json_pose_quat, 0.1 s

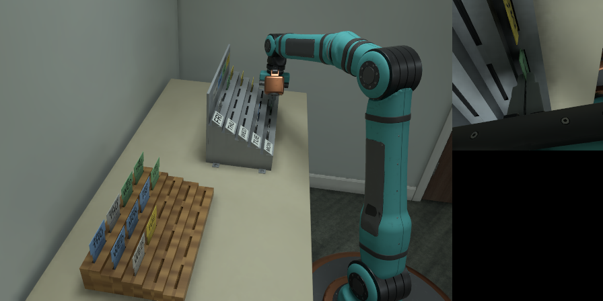R 393 -618 100, 0 13 -99, -100 6 1, 0. Base. Camera 473 739 812, 5 -82 -58, -99 -9 4
{"arm": {"position": [0.393, -0.618, 0.100], "rotation": [0.046, -0.683, 0.728, 0.047], "gripper": 0.000}, "base": [0.000, 0.000, 0.000]}

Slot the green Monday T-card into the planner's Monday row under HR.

{"arm": {"position": [0.393, -0.617, 0.094]}}
